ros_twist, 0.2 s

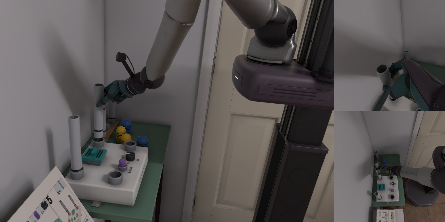R 593 -1 237, 72 19 -67, 26 -97 1, 25, tips 15 25 124, 23 65 125, 6 65 124, -10 43 56, -22 42 51. Base. Camera 295 868 584, 7 -92 -38, -99 -10 8

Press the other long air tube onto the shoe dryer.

twist: {linear: {x: 0.007, y: -0.002, z: -0.003}, angular: {x: 0.05, y: 0.08, z: 0.04}}
gripper: {position: 0.010}
thumb: {thumb_x: 0.000, thumb_y: 0.000, thumb_z: 0.000}
index: {index_x: 0.000, index_y: 0.000, index_z: 0.000}
middle: {middle_x: 0.000, middle_y: 0.000, middle_z: 0.000}
ring: {ring_x: 0.000, ring_y: 0.000, ring_z: 0.000}
little: {little_x: 0.000, little_y: 0.000, little_z: 0.000}
cmd_vel: {linear: {x: 0.000, y: 0.000}, angular: {z: 0.00}}
